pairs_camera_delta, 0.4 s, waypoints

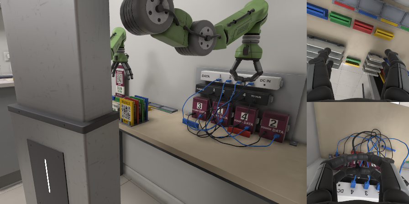R 361 -78 744, -2 96 28, -85 -17 50, 0, tips 18 -5 129, 18 4 129, -18 10 129, -18 -11 129. L -211 -164 1202, -2 96 28, 89 15 -44, 126, tips 18 74 147, 18 -74 147, -18 -74 147, -18 74 147. Base. Camera 367, 2 -97 -26

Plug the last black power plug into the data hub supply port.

R: position x=+71 y=+19 z=+11 rotation rx=+2.8 ry=+12.0 rz=+6.8 thumb thumb_x=+0 thumb_y=+18 thumb_z=-14 index index_x=+0 index_y=-28 index_z=-24 middle middle_x=+0 middle_y=-29 middle_z=-23 ring ring_x=+0 ring_y=+28 ring_z=-23 | L: position x=+0 y=+0 z=+0 rotation rx=+0.2 ry=+0.0 rz=+0.0 | base forward=+0 left=+0 turn_left=+0.0
